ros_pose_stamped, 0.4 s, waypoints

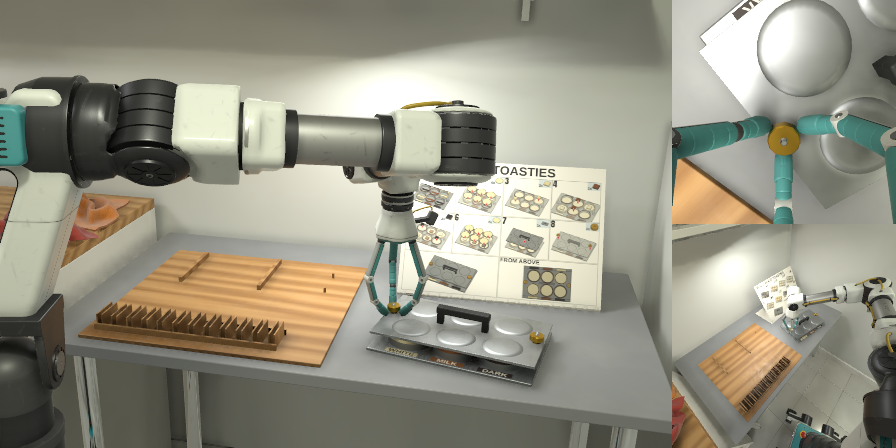R 430 -561 806, 0 0 -100, -100 4 0, 24, tips 0 -19 200, 16 9 200, -16 9 200. Base. Camera -870 -398 1421, 95 -4 -32, -3 -100 1
pose: {position: {x: 0.4303, y: -0.5613, z: 0.8056}, orientation: {x: 0.693, y: -0.721, z: 0.001, w: 0.001}}
gripper: {position: 0.0242}
thumb: {thumb_x: 0.0000, thumb_y: -0.0186, thumb_z: 0.1999}
index: {index_x: 0.0164, index_y: 0.0094, index_z: 0.1997}
middle: {middle_x: -0.0157, middle_y: 0.0087, middle_z: 0.1998}
base: {forward: 0.0000, left: 0.0000, turn_left: 0.000}

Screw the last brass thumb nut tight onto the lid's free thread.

pose: {position: {x: 0.4308, y: -0.5614, z: 0.8051}, orientation: {x: 0.738, y: -0.675, z: 0.001, w: -0.003}}
gripper: {position: 0.0058}
thumb: {thumb_x: 0.0000, thumb_y: -0.0076, thumb_z: 0.1960}
index: {index_x: 0.0029, index_y: 0.0010, index_z: 0.1943}
middle: {middle_x: -0.0017, middle_y: 0.0018, middle_z: 0.1945}
base: {forward: 0.0004, left: 0.0000, turn_left: 0.000}
